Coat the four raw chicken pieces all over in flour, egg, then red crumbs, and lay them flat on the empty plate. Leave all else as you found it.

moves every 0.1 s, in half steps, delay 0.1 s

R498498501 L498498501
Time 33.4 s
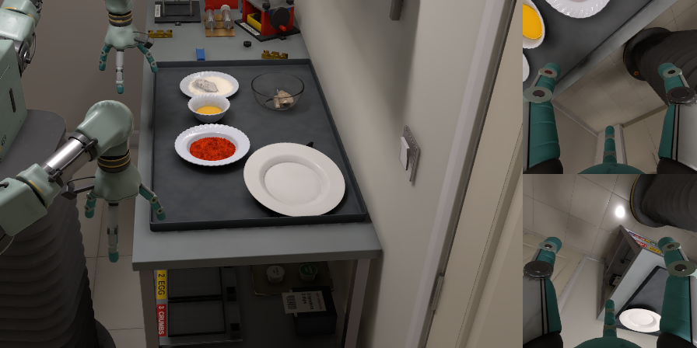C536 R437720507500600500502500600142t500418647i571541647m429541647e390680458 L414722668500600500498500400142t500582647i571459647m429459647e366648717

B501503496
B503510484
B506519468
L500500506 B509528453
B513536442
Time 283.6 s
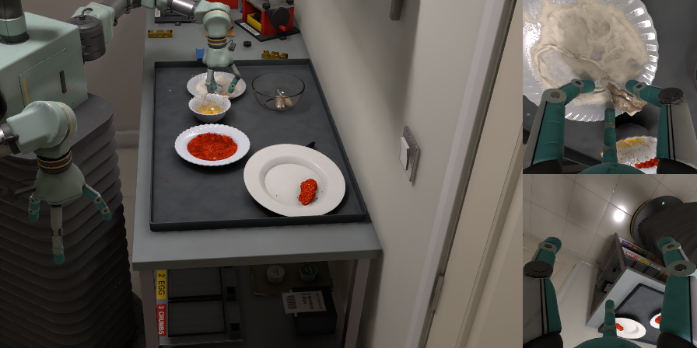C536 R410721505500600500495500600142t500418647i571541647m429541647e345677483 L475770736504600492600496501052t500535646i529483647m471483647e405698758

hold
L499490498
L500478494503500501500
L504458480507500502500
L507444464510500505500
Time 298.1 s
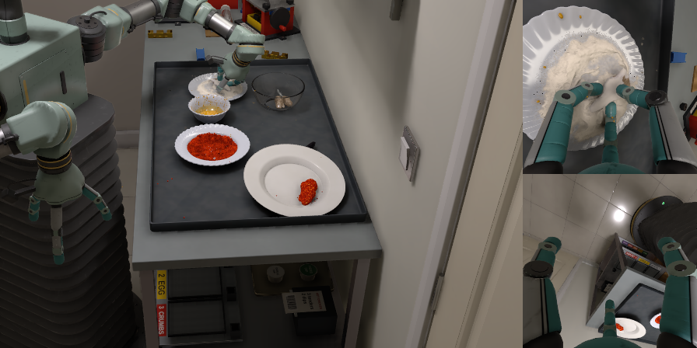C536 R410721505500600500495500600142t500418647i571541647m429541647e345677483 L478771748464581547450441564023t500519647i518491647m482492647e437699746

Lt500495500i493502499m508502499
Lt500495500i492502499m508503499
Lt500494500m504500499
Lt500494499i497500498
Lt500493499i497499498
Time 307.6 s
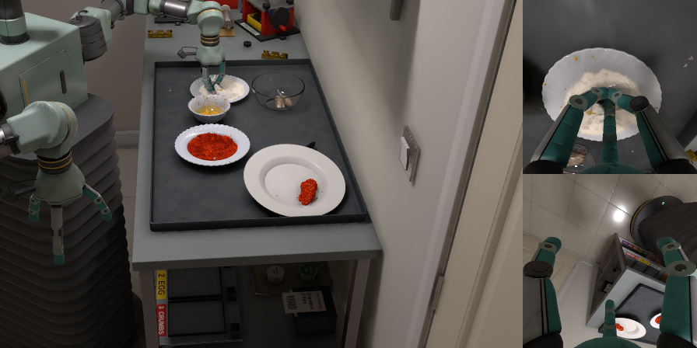C536 R410721505500600500495500600142t500418647i571541647m429541647e346677483 L468771744500600500438500579000t500504648i507495649m493496649e399706759

L484504508t500491496
L475504515
L467504520
L461504523
L458504527
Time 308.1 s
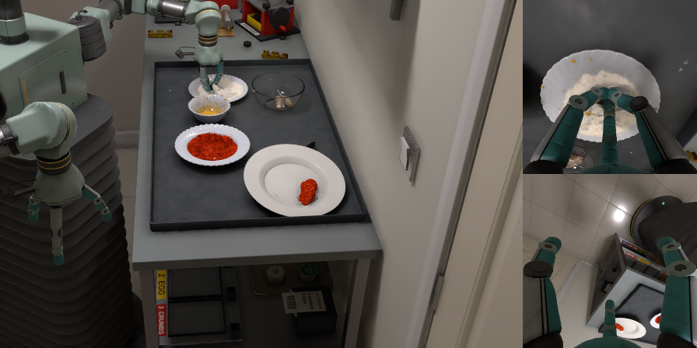C536 R410721505500600500495500600142t500418647i571541647m429541647e345677483 L465771746500600500439500579000t500504649i507495649m493495649e396705759

L460504526e460506501
L461504523
L470504518
L479502513
L488490508
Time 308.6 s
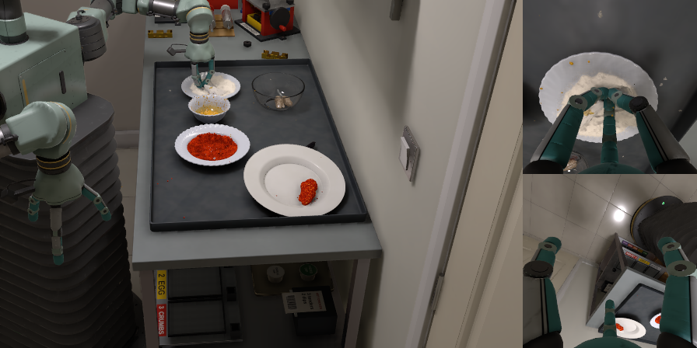C536 R410721505500600500495500600142t500418647i571541647m429541647e346677483 L458771750501600500439500579000t500504649i507495649m493495649e389706759

L493474504
L496460501
L504454499t500492496i491506495m510506495
L516460499t500502498i499501497m502502497
L535468497t500519500i514493499m486493499
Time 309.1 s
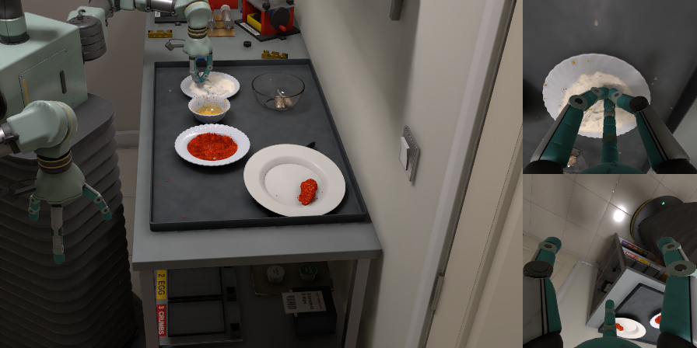C536 R410720506500600500495500600142t500418647i571541647m429541647e346677483 L457767751500600500438500579000t500504649i507495649m493495649e387703759

L552476497t500532500i523487498m476487498
L563478498t500524499i523487500m477487499
L566478497t500516498i515491499m485491499e572496495
L566478497
L556480496
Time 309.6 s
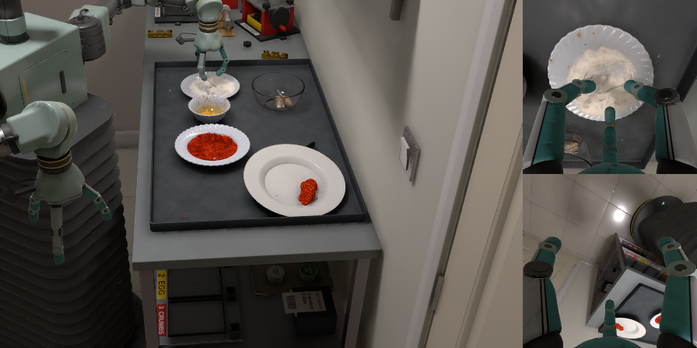C536 R411721505500600500495500600142t500418647i571541647m429541647e346677483 L467762751500600500438500579051t500534647i529483647m471483647e397701759

L541484497
L523488499
hold
hold
hold
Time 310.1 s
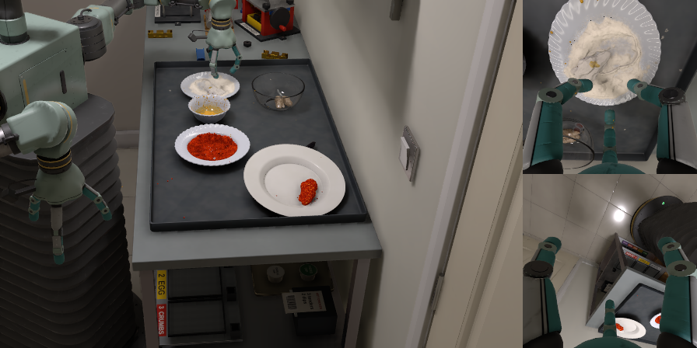C536 R410721505500600500495500600142t500418647i571541647m429541647e345677483 L476760750500600500438500579057t500537647i532481646m468482647e406700758

hold
hold
hold
hold
hold
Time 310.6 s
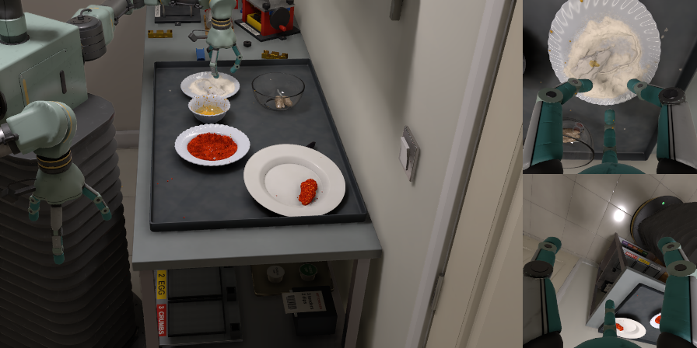C536 R410720505500600500495500600142t500418647i571541647m429541647e345677483 L476759750500600500438500579058t500537647i532481646m468482647e406700758

hold
hold
hold
hold
hold
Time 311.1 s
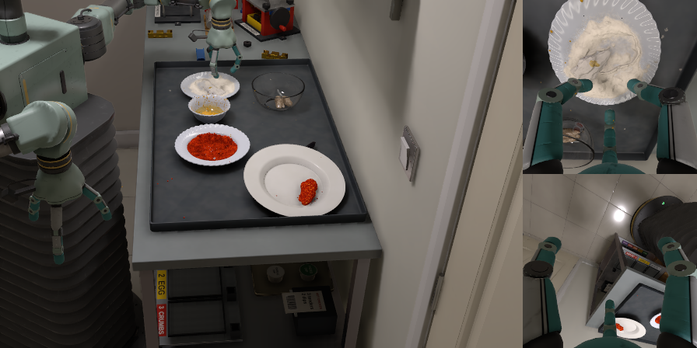C536 R410721505500600500495500600142t500418647i571541647m429541647e346677483 L476759750500600500439500579058t500537647i532481646m468482647e406700758

hold
hold
hold
hold
L494500496500514500500
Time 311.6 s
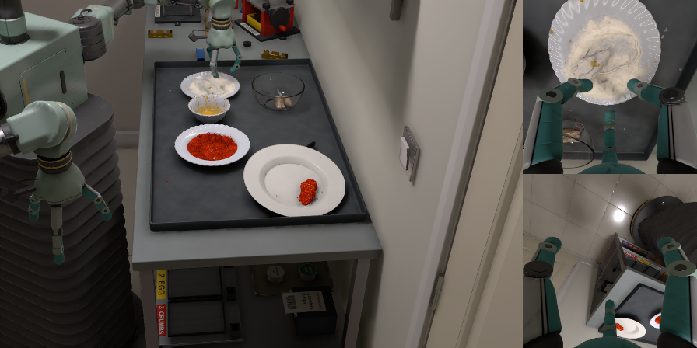C536 R410721505500600500495500600142t500418647i571541647m429541647e346677483 L476759750500600500439500579058t500537647i532481646m468482647e406700758

L491502492500532500500
L484506484500562500500
L480508479499588498500e488494502
L476512472499606498500e486492503
L475512470499614498500e486492503
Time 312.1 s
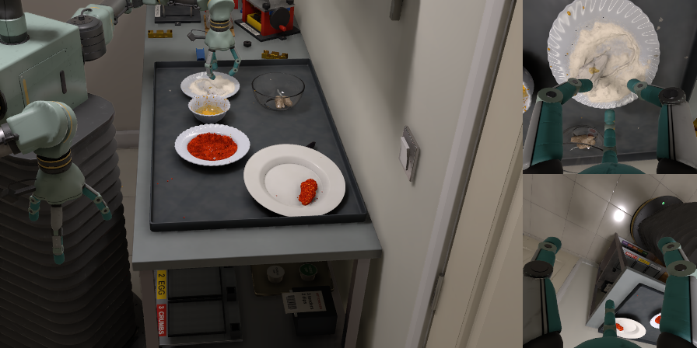C536 R410721505500600500495500600142t500418647i571541647m429541647e346677483 L474761748500600500462500593058t500537647i532481646m468482647e404699758

L475514470500616500500e491486503
L475514470500618500500e490486501
L476514472500614500500e494488500
L477516474500604500500
L481524481500578500500
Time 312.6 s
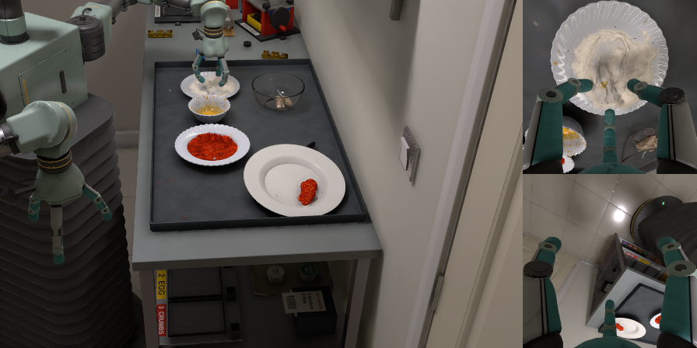C536 R410720505500600500495500600142t500418647i571541647m429541647e346677483 L470764743500600500540500592058t500537647i532481646m468482647e401697759

L487532487500552500500
L492532494
L497528497t500496500i497502500m504502500
L497518499t500495500i496502500m504503500
L500510500t500495500i496502500m504503500
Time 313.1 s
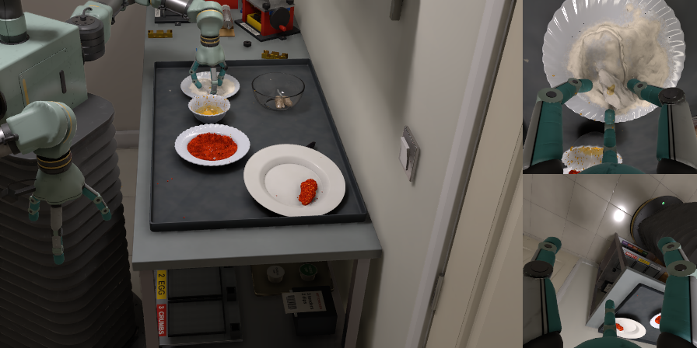C536 R410721505500600500495500600142t500418647i571541647m429541647e346677483 L468770740500600500571500571056t500536647i531482646m469482647e401696759

Lt500495500i496502500m504503500
L498500501t500495500i496502500m505502500
L498500501t500495500i497502500m505502500
L499500503t500495500i497502500m505502500
Lt500495500i497502501m505503500
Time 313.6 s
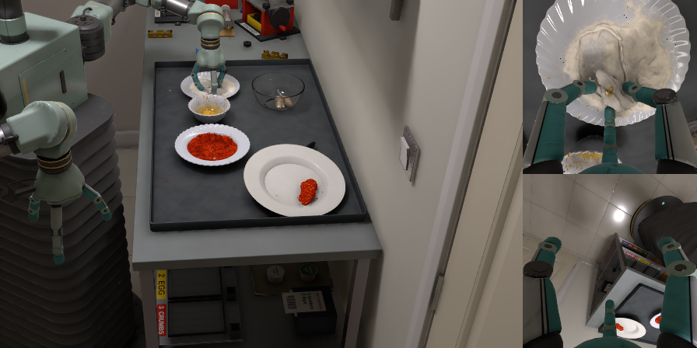C536 R410721505500600500495500600142t500418647i571541647m429541647e346677483 L468772740500600500571500571042t500528647i525485646m475485647e402696759

Lt500494500i497502501m505504500
Lt500494499i496502500m505504499
Lt500493499i495503499m506504499
Lt500493499i495503499m506505499
Lt500496500i495503500
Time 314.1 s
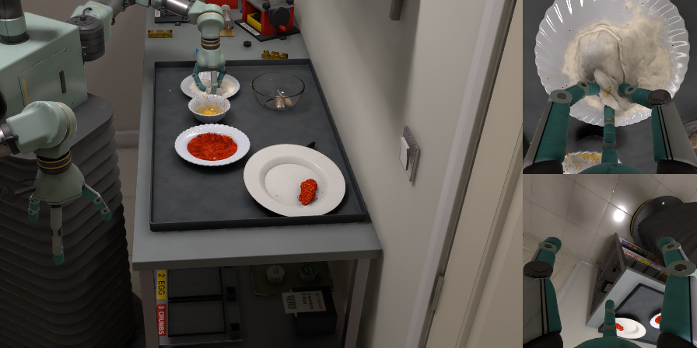C536 R410721505500600500495500600142t500418647i571541647m429541647e345677483 L468772740500600500571500571032t500523647i521487647m479486647e402696759

Lt500499499m501502499
Lt500500499i495503500
Li494504499
Li494504499
Li493504499
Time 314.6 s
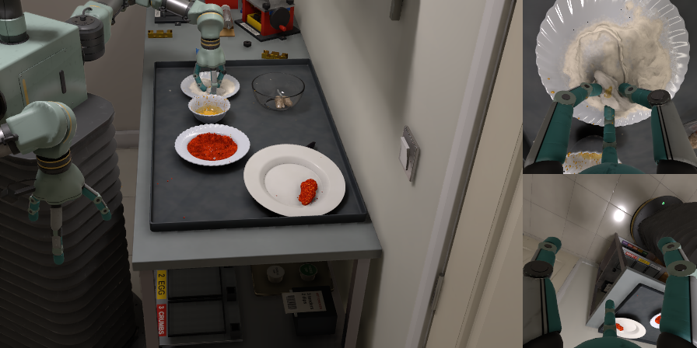C536 R410721505500600500495500600142t500418647i571541647m429541647e346677483 L468772740500600500570500571031t500524647i518489648m478486648e402696759

hold
Li493504499
Li493504499
Li493505498
Lt500495498i494504497m506504498
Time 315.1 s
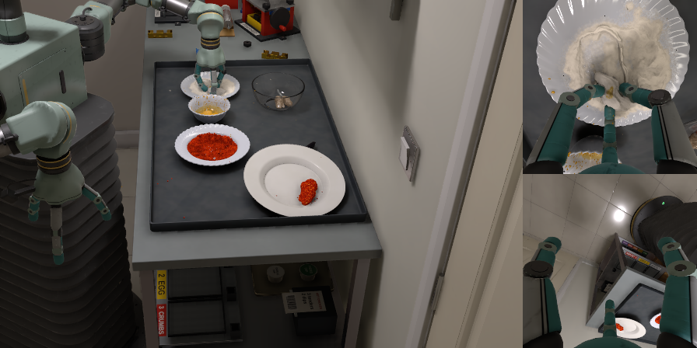C536 R410721505500600500495500600142t500418647i571541647m429541647e346677483 L468772740500600500570500571028t500524648i514491648m477487648e402696759

Lt500491497i490506494m510506496
L497500497
L494498494i492505495
L491496492
L492494496
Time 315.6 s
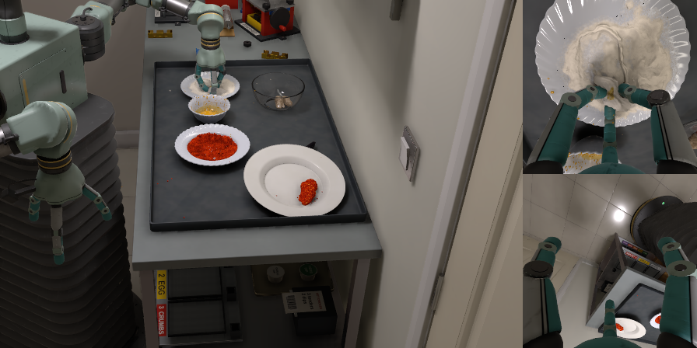C536 R410721505500600500495500600142t500418647i571541647m429541647e346677483 L468772740500600500570500571023t500522647i511493647m480488647e402696759

L499496503
L508496510
L513494513
L510488511
L510474499496506495500
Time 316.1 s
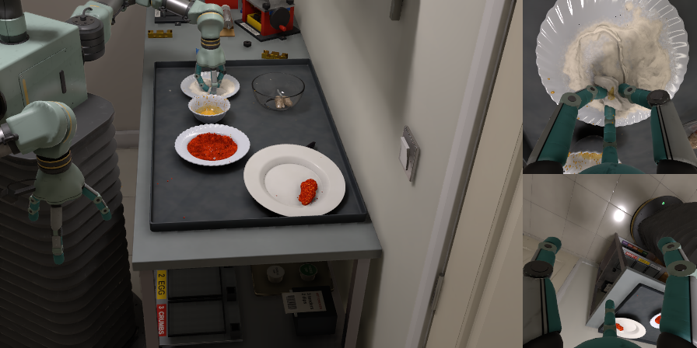C536 R410720505500600500495500600142t500418647i571541647m429541647e346677483 L468771741500600500571500571022t500522647i511493646m480488647e402696759

L515456482490512491500
L523452461482520485500e492510503
L532464445476526479500e496520499
L531488447476524479500e500526500
Re502502499 L523508463482516485500e500524500
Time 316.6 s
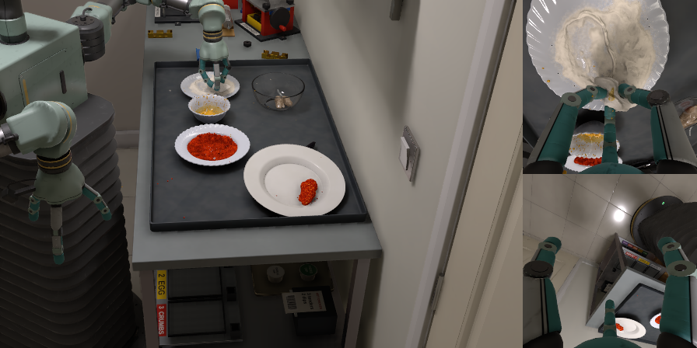C536 R410721505500600500495500600142t500418647i571541647m429541647e345677483 L473765736506599492576500564022t500522647i511493646m480489647e401697759

L510522480490508491500
L504528492
L499524498t500496498i496503498m505503498
Lt500503499i506497500m499499499
Lt500510500i516492501m492496500
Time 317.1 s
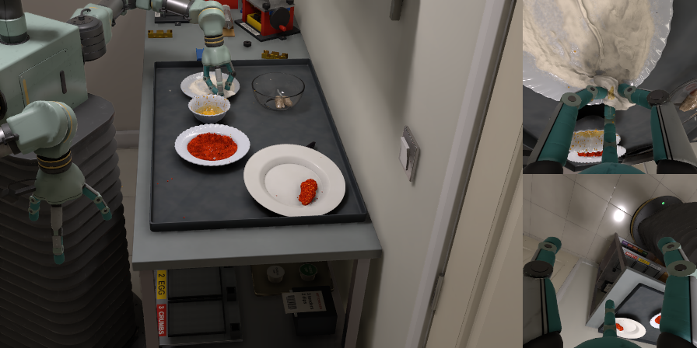C536 R410720505500600500495500600142t500418647i571541647m429541647e346677483 L476769731512598483581500559022t500522647i511493646m480489647e401700759

Lt500510500i516491500m491495500
Lt500509499i514492499m491495500
Lt500504500i507496500m495497500
Lt500501500m499499500
hold
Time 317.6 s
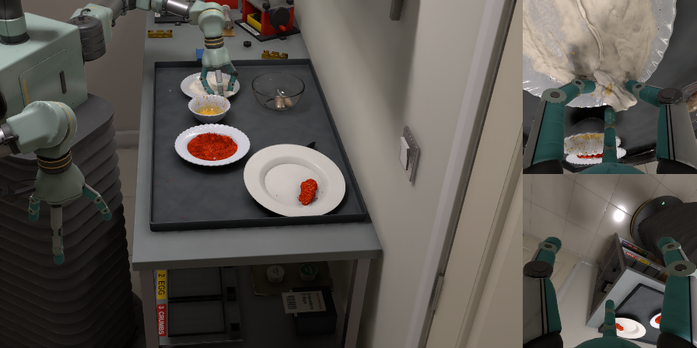C536 R410721505500600500495500600142t500418647i571541647m429541647e346677483 L476770731513598483581500559052t500535646i529483646m470483646e401700759

hold
hold
L497494499
L500478494506500504500
L504460486511500509500
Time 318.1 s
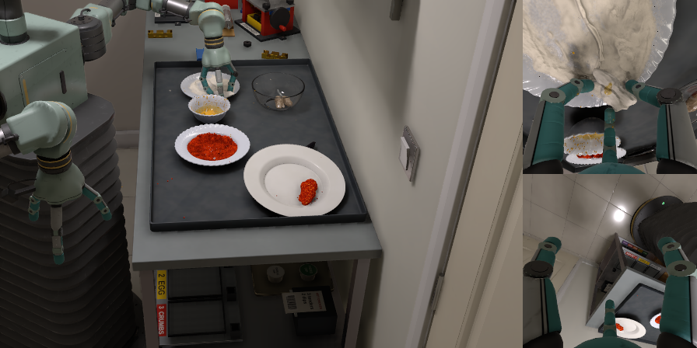C536 R410721505500600500495500600142t500418647i571541647m429541647e346677483 L476770731513598483581500559052t500534647i530483647m471483646e401700759

L510446473523500518500
L514442466530500521500
L511456469525500519500
L506474481
hold
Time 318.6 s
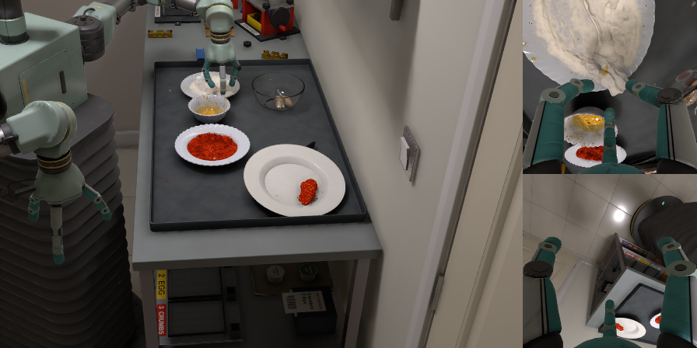C536 R410721505500600500495500600142t500418647i571541647m429541647e346677483 L478761727503600497581500559052t500534647i530483647m471483646e412695757

L497496499503500501500
hold
hold
L497496499
hold
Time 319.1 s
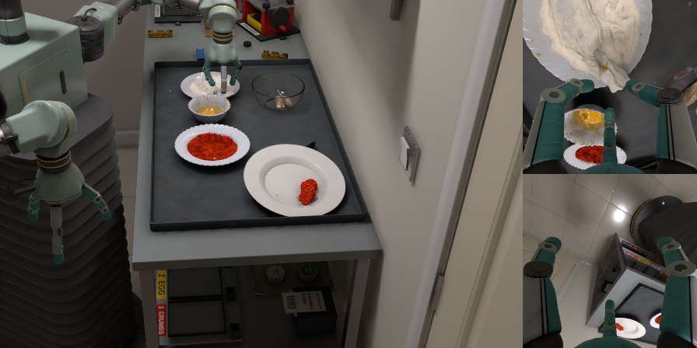C536 R410720506500600500495500600142t500418647i571541647m429541647e345677483 L478760727500600500581500559052t500534647i530483647m471483646e414695756

hold
hold
hold
hold
hold
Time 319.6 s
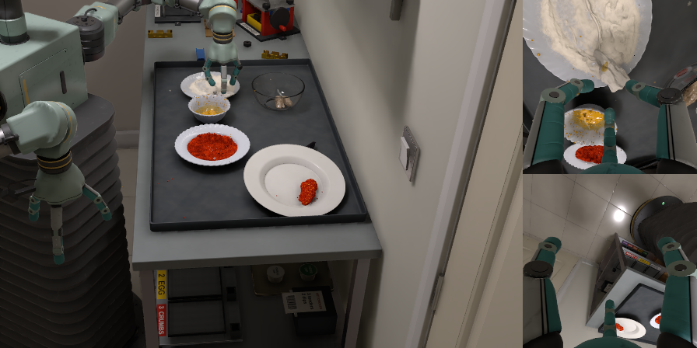C536 R410721505500600500495500600142t500418647i571541647m429541647e346677483 L478760727500600500581500559052t500534647i530483647m471483646e414695756

hold
hold
L502500499505488503500t500502500i501499500m498499500
L506502498510474505500
L514508497518448509500
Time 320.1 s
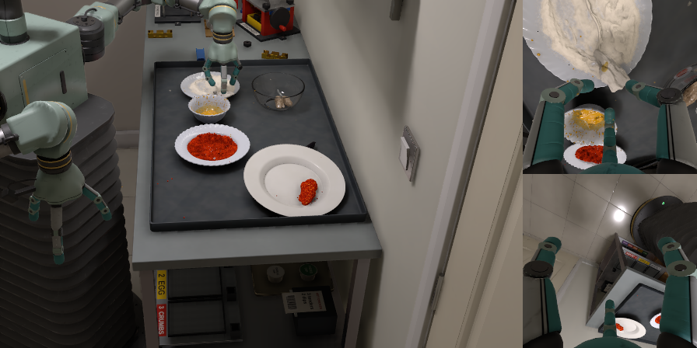C536 R410721505500600500495500600142t500418647i571541647m429541647e346677483 L478760727500600500580500559053t500535647i530483647m471483646e414695756

L521512495525428511500
L526518496530416513500
L523520494530420513500
L518528496522438509500
L509534497515462506500
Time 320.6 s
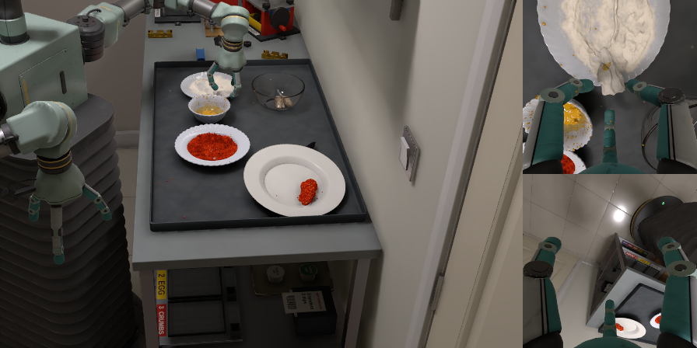C536 R410721505500600500495500600142t500418647i571541647m429541647e346677483 L482763726489598514547493588056t500536647i531482647m469482647e427696751

L502534499
L498528501504494501500t500496500i496503500m503502500
L496516501505498503500t500495500i495503500m504503500
L497506499508500506500t500495500i495503500
L499500498511500509500t500495500i495503500m504503500
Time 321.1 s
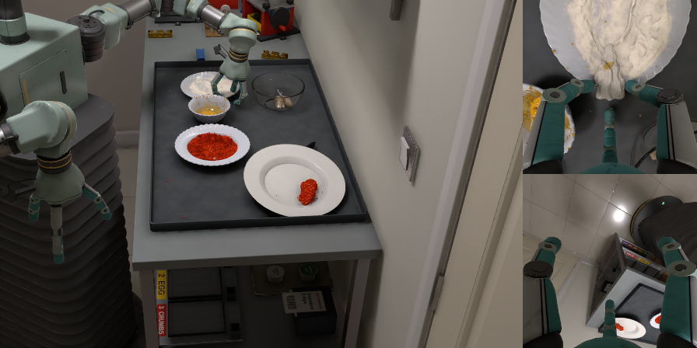C536 R410720505500600500495500600142t500418647i571541647m429541647e345677483 L483770726483597518531488594050t500533647i528484647m471483647e433697749

L499500498512500511500t500495500i495503500m504502500
L500500500512500511500t500495500i495503500m504502500
L500500500512500511500t500495500i495503500m504502500
L498500501513500513500t500495500i494503499m504502500
L498500501515500512500t500494500i494504499m504502500
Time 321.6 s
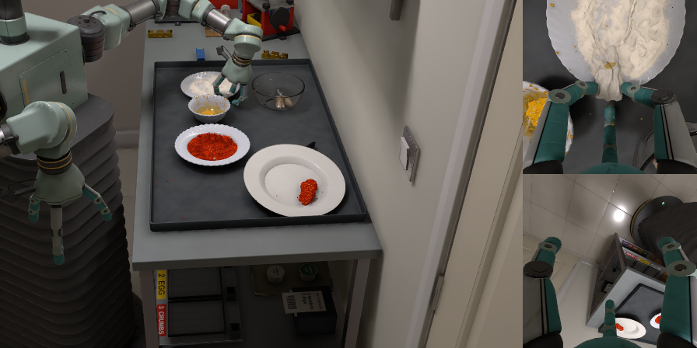C536 R410721505500600500495500600142t500418647i571541647m429541647e345677483 L483770726476594526532483593038t500527647i524486647m476486647e438698746

L498500501515500512500t500494499i494504499m504502500
L498500501512500511500t500493499m504502500
L497500499509502508500t500493499i494504499m504502500
Li494505499m504503500
Lt500499499i494505499m504503500
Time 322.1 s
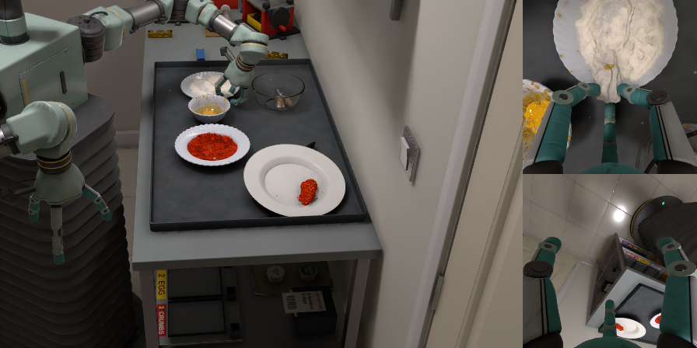C536 R410721505500600500495500600142t500418647i571541647m429541647e345677483 L483770726469589534533477591028t500521647i520487648m482489647e443700742

Li497503499m504503500
L498500501500500500500m505502500
L499500503m505502500
Lm505502500
Lm505503500
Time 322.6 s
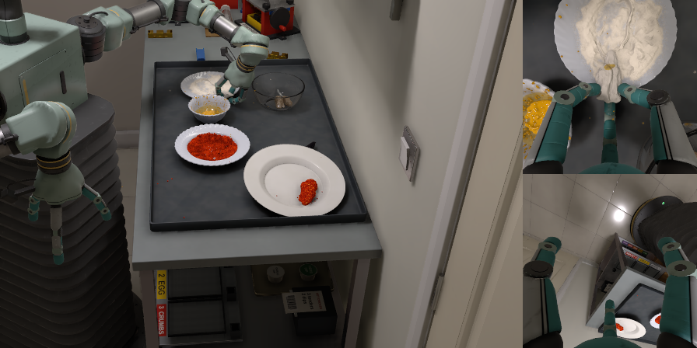C536 R410721505500600500495500600142t500418647i571541647m429541647e345677483 L483770726468588535534476591023t500522647i520488648m488493647e443700742

Lm505503500
Lm505503500
Lm505503499
Lm506504499
Lt500498499m506504499
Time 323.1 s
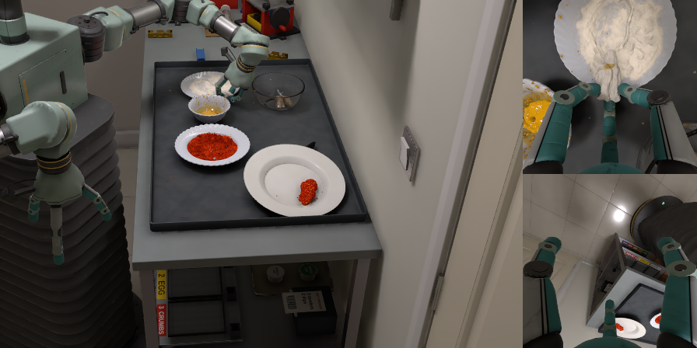C536 R410721505500600500495500600142t500418647i571541647m429541647e345677483 L483770726468588535534477591019t500522647i520487648m494496647e443700742

Lt500495498i494505497m504503497
L496498501t500494498i492505497m504503497
L496494501m503502497
L496484501
L496468501499500498500
